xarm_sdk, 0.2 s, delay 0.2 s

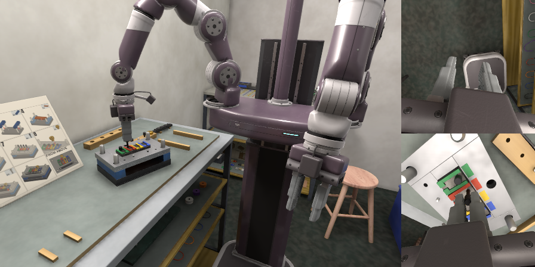R 276 -450 133, 1 0 -100, -66 -75 -1, 10. L 424 134 149, 21 -6 -98, -32 -95 -1, 36. Base. Camera 880 113 462, -84 -39 -36, -43 90 3
right.set_servo_cartesian([275.5, -449.7, 133.0, -179.7, -0.5, -41.4])
right.set_gripper_position(93)
left.set_servo_cartesian([423.5, 134.1, 148.7, -179.6, -12.7, -18.5])
left.set_gripper_position(329)
base.move(0.0, 0.0, 0.0)

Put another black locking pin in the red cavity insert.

right.set_servo_cartesian([275.5, -449.4, 107.2, -179.7, -0.5, -41.4])
right.set_gripper_position(60)
left.set_servo_cartesian([423.4, 134.3, 148.6, -179.6, -12.7, -18.5])
